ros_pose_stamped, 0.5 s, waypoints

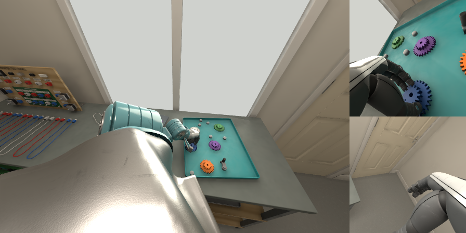R 459 -111 506, 0 0 -100, 100 0 0, 96, tips 15 -12 123, 21 106 124, 4 106 125. L 304 411 26, 0 0 -100, -91 -42 0, 33, tips 15 -23 124, 24 -71 125, 7 -71 125. Base. Head 71 42. Camera 93 79 577, 24 71 -66, 95 -32 0
right_pose: {position: {x: 0.4592, y: -0.1112, z: 0.5056}, orientation: {x: -0.707, y: -0.707, z: 0.000, w: 0.000}}
right_gripper: {position: 0.0960}
right_thumb: {thumb_x: 0.0150, thumb_y: -0.0120, thumb_z: 0.1231}
right_index: {index_x: 0.0212, index_y: 0.1056, index_z: 0.1243}
right_middle: {middle_x: 0.0040, middle_y: 0.1063, middle_z: 0.1253}
left_pose: {position: {x: 0.3037, y: 0.4111, z: 0.0255}, orientation: {x: 0.842, y: -0.540, z: 0.002, w: 0.001}}
left_gripper: {position: 0.0330}
left_thumb: {thumb_x: 0.0152, thumb_y: -0.0233, thumb_z: 0.1240}
left_index: {index_x: 0.0239, index_y: -0.0713, index_z: 0.1253}
left_middle: {middle_x: 0.0066, middle_y: -0.0713, middle_z: 0.1247}
base: {forward: 0.0000, left: 0.0000, turn_left: 0.000}
head: {pan: 1.243, tilt: 0.727}

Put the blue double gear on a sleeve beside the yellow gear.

right_pose: {position: {x: 0.4592, y: -0.1111, z: 0.5056}, orientation: {x: -0.707, y: -0.707, z: 0.000, w: 0.000}}
left_pose: {position: {x: 0.2897, y: 0.4314, z: 0.0810}, orientation: {x: 0.849, y: -0.528, z: 0.002, w: -0.001}}
left_gripper: {position: 0.0182}
left_thumb: {thumb_x: 0.0162, thumb_y: -0.0323, thumb_z: 0.1220}
left_index: {index_x: 0.0229, index_y: -0.0668, index_z: 0.1243}
left_middle: {middle_x: 0.0056, middle_y: -0.0668, middle_z: 0.1237}
base: {forward: 0.0000, left: -0.0001, turn_left: 0.000}
